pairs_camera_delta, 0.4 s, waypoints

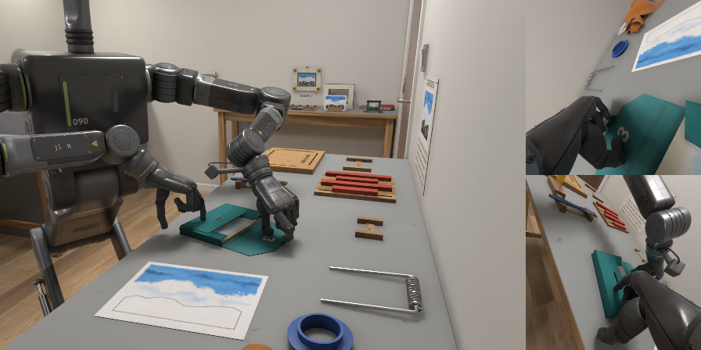R -182 102 870, 11 96 26, 95 -18 26, 49, tips 15 3 124, 15 91 125, 6 44 75, -10 40 66, -21 39 59. L 34 143 834, 16 95 26, -54 -14 83, 22, tips 16 -23 106, 16 -76 107, 6 -44 71, -10 -40 62, -21 -39 56. Base. Camera 1177, 0 -96 -29

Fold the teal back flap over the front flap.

R: position x=-3 y=+12 z=+1 rotation rx=-0.9 ry=-0.4 rz=+2.0 grip=-4 thumb thumb_x=+0 thumb_y=+0 thumb_z=+0 index index_x=+1 index_y=-7 index_z=+1 middle middle_x=+0 middle_y=+0 middle_z=+0 ring ring_x=+0 ring_y=+0 ring_z=+0 little little_x=-1 little_y=+0 little_z=+0 | L: position x=-9 y=+1 z=+8 rotation rx=+2.1 ry=-0.2 rz=+1.3 grip=+8 thumb thumb_x=+0 thumb_y=+8 thumb_z=+1 index index_x=+0 index_y=-3 index_z=+1 middle middle_x=+0 middle_y=+0 middle_z=+4 ring ring_x=+0 ring_y=+0 ring_z=+4 little little_x=+0 little_y=+0 little_z=+4 | base forward=+0 left=+0 turn_left=+0.0
